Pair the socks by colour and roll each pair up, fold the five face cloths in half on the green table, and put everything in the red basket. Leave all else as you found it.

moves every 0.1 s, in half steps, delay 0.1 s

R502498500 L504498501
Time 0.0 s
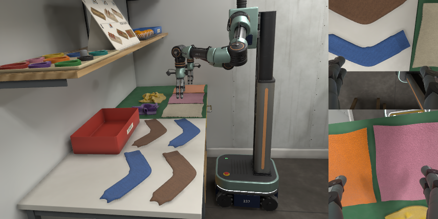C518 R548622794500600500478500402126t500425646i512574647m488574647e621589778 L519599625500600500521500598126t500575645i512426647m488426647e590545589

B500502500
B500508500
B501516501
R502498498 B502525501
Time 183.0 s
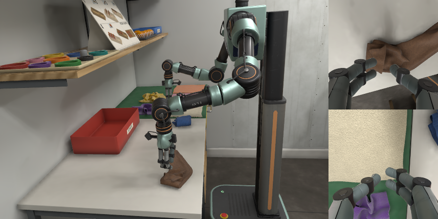C518 R501627683500600500483500401008t500487645i512512647m488511646e578586670 L497630482506599513540486591022t500520646i512481646m488481647e571553482

L504498491 B501494500
L503498494 B501495500
L500498498
L502498498
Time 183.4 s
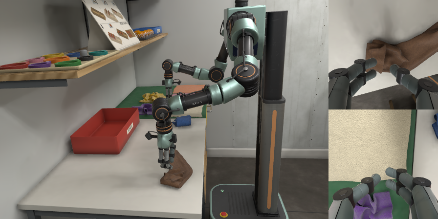C518 R502627685500600500483500401008t500487645i512512647m488511646e578586673 L497630483506599512540486591022t500520646i512481646m488481647e570553484

hold
hold
hold
hold
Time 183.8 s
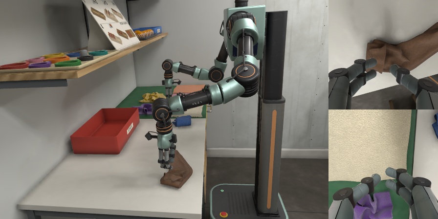C518 R501627685500600500483500401008t500487645i512512647m488511646e578586673 L497630482506599513540486591022t500520646i512481646m488481647e570553484

hold
L503502496
L502508488502502500500
L501516482
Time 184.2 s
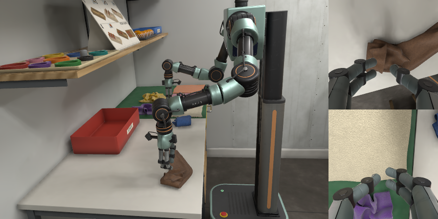C518 R501627685500600500483500401008t500487645i512512647m488511646e578586673 L497631481506599513540486591022t500520646i512481646m488481647e570553484

L500520478502504498500
L500526478502504498500
L501528484504504501500
L501532492502504500500
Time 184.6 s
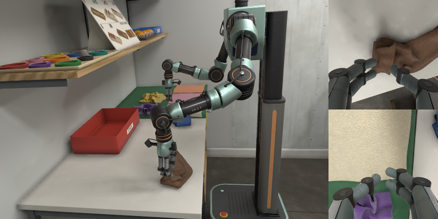C518 R501627685500600500483500401008t500487645i512512647m488511646e578586673 L497636477507599515542483589022t500520646i512481646m488481647e567556487

L503532496
L502532500500502500500
L502528500
L502522502
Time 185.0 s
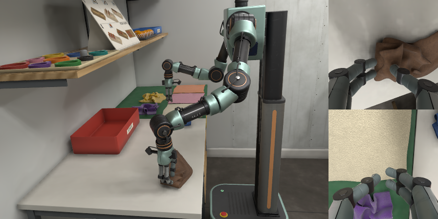C518 R501627685500600500483500401008t500487645i512512647m488511646e578586673 L497644476508598516544482588022t500520646i512481646m488481647e564560492

L502516502
L504512501
L502506500
L502502500
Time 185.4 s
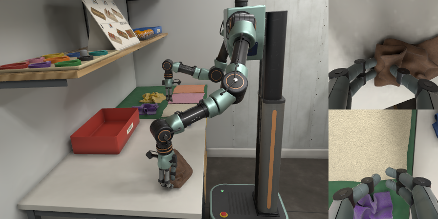C518 R501627685500600500483500401008t500487645i512512647m488511646e578586673 L497647476508598516544482588022t500520646i512481646m488481647e562562494

Lt500501500
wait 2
L504498503502500498500t500495500i500504501m500505500
L503498507507500497500
L505498507509500495500t500495500i500505500m500505500
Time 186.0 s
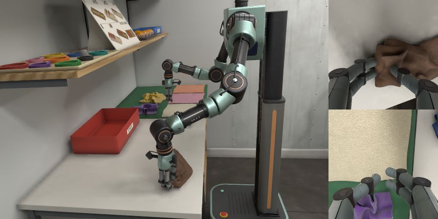C518 R502627685500600500483500401008t500487645i512512647m488511646e578586673 L497647476508598517544481588022t500520646i512481647m488481647e561562494

L505500507509500495500t500494500i500506500m500506500
L505500505507500495500t500494500i500506500m500506500
L503498505507500497500t500494500i500506500m500506500
L505498505507500497500t500494499i500507499m500506499
